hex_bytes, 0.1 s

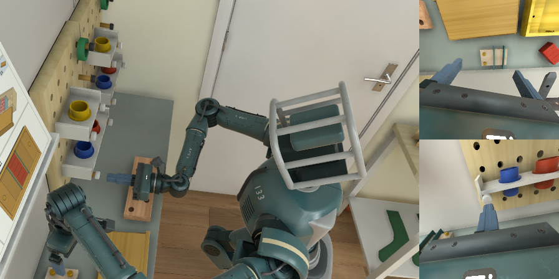R -128 954 698, -100 0 1, 1 0 100, 0. L -168 890 430, 0 100 0, -28 0 -96, 110. Base. Camera 1133, 13 72 68, 98 -18 0

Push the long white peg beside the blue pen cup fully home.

7FB7FE800800800800FF0800800800800800800000800800800
